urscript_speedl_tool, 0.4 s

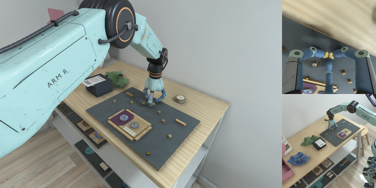R 77 466 648, 0 100 -1, 67 0 -74, 28, tips 0 -22 132, 19 11 132, -19 11 132. Base. Camera 483, 2 54 84, 100 -3 0

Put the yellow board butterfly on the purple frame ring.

speedl(in_tool([0.000, 0.000, 0.014, 0.00, 0.00, 0.00]), a=5)
rq_move(214)
set_thumb([0.000, 0.015, 0.000])
set_index([-0.011, -0.005, -0.001])
set_middle([0.009, -0.004, 0.000])
set_base([0.000, 0.000, 0.000])
